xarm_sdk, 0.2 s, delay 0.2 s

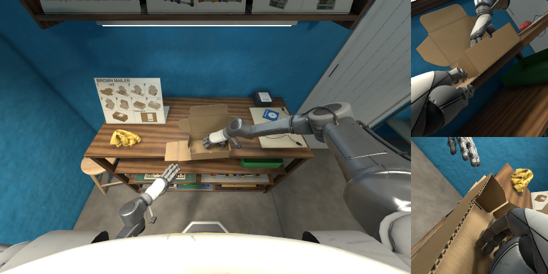R 595 -52 839, 21 3 -98, -6 100 2, 70, tips 12 8 133, 24 94 135, 7 94 135, -11 94 131. L 384 191 776, 43 -27 -86, -74 44 -51, 39, tips 30 -105 101, 29 -155 105, 5 -165 110, -19 -157 105. Base. Head 0 52. Camera 124 0 1544, 61 0 -79, 0 -100 0
right.set_servo_cartesian([595.2, -51.6, 839.2, 178.6, 12.1, -177.0])
right.set_gripper_position(573)
right.move_thumb(11.6, 7.8, 133.4)
right.move_index(24.4, 93.9, 135.1)
right.move_middle(6.8, 94.0, 135.4)
right.move_ring(-11.2, 94.4, 131.3)
left.set_servo_cartesian([384.2, 191.4, 776.4, -149.3, -0.7, -121.4])
left.set_gripper_position(322)
left.move_thumb(30.5, -104.7, 101.0)
left.move_index(28.6, -155.0, 104.5)
left.move_middle(5.1, -165.3, 109.8)
left.move_ring(-18.9, -156.7, 105.4)
base.move(0.0, 0.0, 0.0)
head.move(0.0, 52.3)

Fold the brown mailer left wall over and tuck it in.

right.set_servo_cartesian([595.1, -51.7, 832.2, 179.8, 12.0, -176.6])
right.set_gripper_position(603)
right.move_thumb(11.3, 7.9, 133.4)
right.move_index(26.7, 101.1, 135.0)
right.move_middle(6.8, 94.2, 135.4)
right.move_ring(-11.2, 94.6, 131.3)
left.set_servo_cartesian([434.5, 184.9, 735.9, -147.0, -0.6, -120.7])
left.set_gripper_position(323)
left.move_thumb(30.7, -104.9, 101.3)
left.move_index(28.8, -154.4, 105.3)
left.move_middle(5.0, -165.2, 110.1)
left.move_ring(-19.0, -156.1, 105.7)
